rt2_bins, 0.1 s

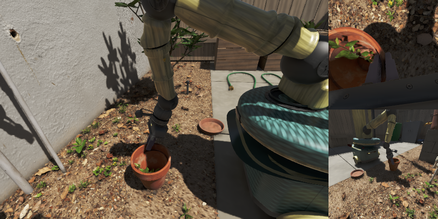R 517 21 132, 38 19 -91, 44 -90 -1, 10. Camera 314 455 586, 24 -83 -51, -97 -24 -6

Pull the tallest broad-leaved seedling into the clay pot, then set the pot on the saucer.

0 128 128 137 131 129 128 255
